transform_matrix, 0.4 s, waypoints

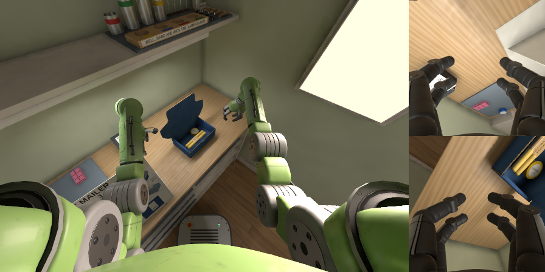R 682 -159 1032, 17 20 -96, 1 98 21, 32, tips 19 -24 146, 18 24 147, -18 24 147, -18 -24 146. L 462 320 1049, -7 16 -98, -99 -13 5, 67, tips 19 42 146, 18 -41 147, -18 -42 147, -18 42 147. Base. Head 0 55. Camera 106 0 1655, 57 0 -82, 0 -100 0
right matrix: -0.986 0.014 0.168 0.682 0.048 0.978 0.205 -0.159 -0.161 0.210 -0.964 1.032; gripper: 0.032; thumb: 0.019 -0.024 0.146; index: 0.018 0.024 0.147; middle: -0.018 0.024 0.147; ring: -0.018 -0.024 0.146
left matrix: 0.118 -0.991 -0.066 0.462 -0.978 -0.128 0.164 0.320 -0.171 0.045 -0.984 1.049; gripper: 0.067; thumb: 0.019 0.042 0.146; index: 0.018 -0.041 0.147; middle: -0.018 -0.042 0.147; ring: -0.018 0.042 0.147
base: 0.000 0.000 0.000
head: 0.000 0.962

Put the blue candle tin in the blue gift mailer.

right matrix: -0.986 0.014 0.168 0.681 0.048 0.978 0.204 -0.159 -0.161 0.209 -0.964 1.032; thumb: 0.019 -0.024 0.147; ring: -0.018 -0.023 0.147
left matrix: 0.360 -0.927 -0.102 0.423 -0.917 -0.371 0.142 0.467 -0.170 0.042 -0.985 1.051; index: 0.018 -0.042 0.147
